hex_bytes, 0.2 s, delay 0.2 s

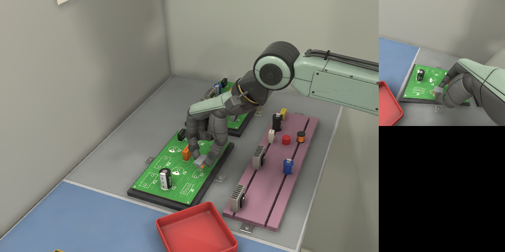R -7 538 681, -18 97 -18, -70 1 71, 6, tips 20 39 148, 21 75 150, 9 54 76, -14 52 68. Base. Camera 603, -4 56 83, 100 7 0

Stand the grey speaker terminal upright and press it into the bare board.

81D85080A87684E68CFFF800800800800800800800800800800800800800800800
